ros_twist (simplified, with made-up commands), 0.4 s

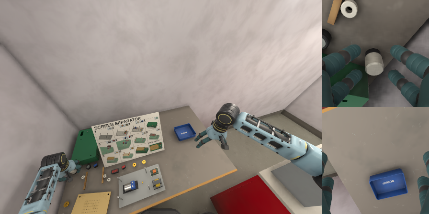R 418 -257 267, 0 0 -100, 0 100 0, 112, tips 19 -66 131, 19 66 131, -19 66 131, -19 -66 131. L 343 545 48, 6 21 -97, -73 67 10, 35, tips 18 26 131, 19 -25 131, -19 -26 131, -19 25 131. Base. Head 0 43. Camera 136 0 790, 73 0 -68, 0 -100 0

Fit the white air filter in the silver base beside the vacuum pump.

right_twist: {linear: {x: 0.000, y: 0.000, z: 0.000}, angular: {x: 0.00, y: 0.00, z: 0.00}}
right_gripper: {position: 0.112}
right_thumb: {thumb_x: 0.000, thumb_y: 0.000, thumb_z: 0.000}
right_index: {index_x: 0.000, index_y: 0.000, index_z: 0.000}
right_middle: {middle_x: 0.000, middle_y: 0.000, middle_z: 0.000}
right_ring: {ring_x: 0.000, ring_y: 0.000, ring_z: 0.000}
left_twist: {linear: {x: -0.002, y: 0.002, z: -0.028}, angular: {x: 0.00, y: 0.00, z: 0.00}}
left_gripper: {position: 0.035}
left_thumb: {thumb_x: 0.000, thumb_y: 0.000, thumb_z: 0.000}
left_index: {index_x: 0.000, index_y: 0.000, index_z: 0.000}
left_middle: {middle_x: 0.000, middle_y: 0.000, middle_z: 0.000}
left_ring: {ring_x: 0.000, ring_y: 0.000, ring_z: 0.000}
cmd_vel: {linear: {x: 0.000, y: 0.000}, angular: {z: 0.000}}
head: {pan: 0.00, tilt: 0.00}
